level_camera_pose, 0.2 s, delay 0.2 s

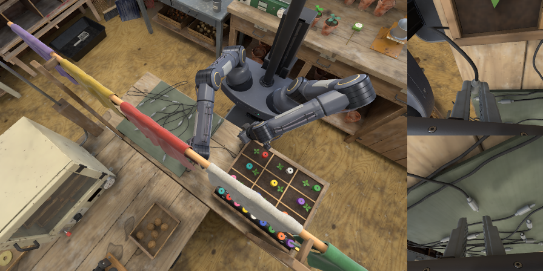R -118 939 334, -28 84 47, -85 0 -52, 20. L 153 905 380, -21 90 37, -78 8 -62, 11. Base. Camera 1018, -5 92 38, 100 5 0
R471735334472584547415500448020 L538726345479590537422508438011 B500500500

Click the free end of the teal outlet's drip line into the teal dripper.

R470736335470584544418501443020 L538726345479590537422508438000
